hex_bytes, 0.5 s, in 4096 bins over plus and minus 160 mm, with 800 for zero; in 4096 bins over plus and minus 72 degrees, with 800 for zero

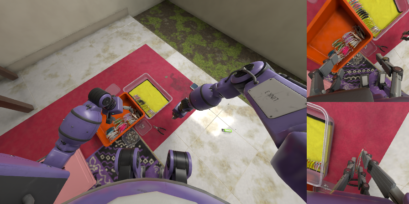R 183 846 218, -11 99 1, 73 9 -67, 13. L -197 644 174, 12 99 -1, 98 -11 17, 110. Head 3 69. Camera 929, 0 93 37, 100 0 0

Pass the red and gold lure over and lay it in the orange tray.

63F6C4473A0A6B869BEE57BE99682260C690390A0B800800
